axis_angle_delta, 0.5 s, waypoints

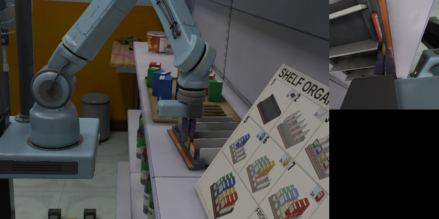R 419 -281 45, 0 -2 -100, -100 -10 0, 4. Base. Camera 251 -1193 413, 11 94 -31, 99 -10 6

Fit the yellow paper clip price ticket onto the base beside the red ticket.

position: 0.1 0.0 0.0; rotation: -0.11 0.99 0.00 0.5; gripper: 1.8
base: 0.0 0.0 0.0
